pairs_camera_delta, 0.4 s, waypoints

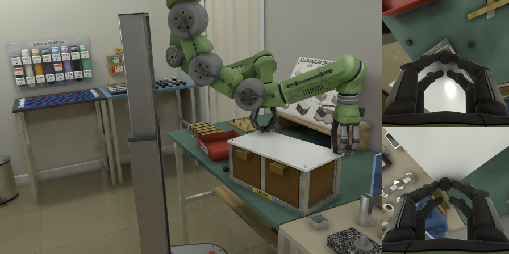R 492 68 1146, 6 95 31, 4 -31 95, 21, tips 18 -19 147, 18 19 147, -18 14 146, -18 -13 146. L 286 5 1387, 6 95 30, 100 -6 -1, 22, tips 19 18 146, 18 -19 146, -18 -11 143, -18 10 144. Base. Camera 621, -6 -95 -30

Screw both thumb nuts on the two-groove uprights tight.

R: position x=-9 y=+5 z=-14 rotation rx=+3.6 ry=+54.1 rz=+17.4 grip=-15 thumb thumb_x=+1 thumb_y=+4 thumb_z=-1 index index_x=+0 index_y=-7 index_z=-2 middle middle_x=+0 middle_y=-1 middle_z=+0 ring ring_x=+0 ring_y=+1 ring_z=+0 | L: position x=-16 y=-2 z=+8 rotation rx=+3.6 ry=+53.8 rz=+16.9 grip=-16 thumb thumb_x=+0 thumb_y=-9 thumb_z=-3 index index_x=+0 index_y=+14 index_z=-5 middle middle_x=+0 middle_y=+5 middle_z=-2 ring ring_x=+0 ring_y=-5 ring_z=-2 | base forward=+0 left=+0 turn_left=+0.0
